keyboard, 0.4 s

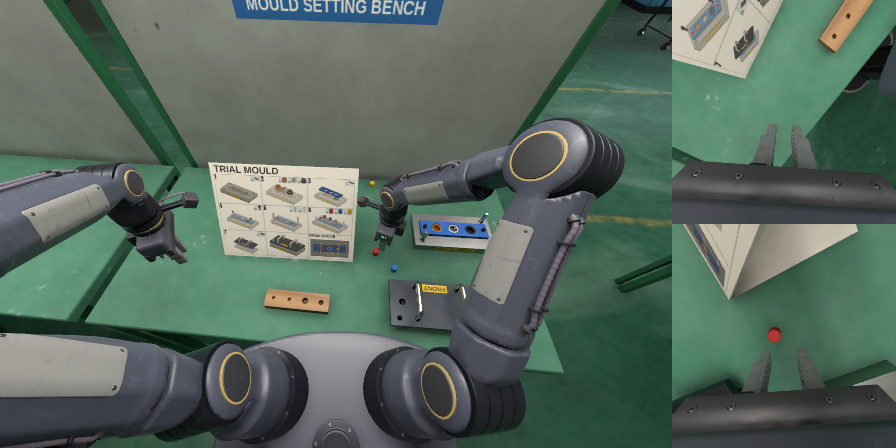R 150 664 405, 0 100 0, 41 0 91, 32. L -359 510 278, 0 100 0, 38 0 -92, 18. Base. Head 0 54. Camera 731, 0 81 58, 100 0 0

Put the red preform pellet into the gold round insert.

R> a16 f4 s6 q3
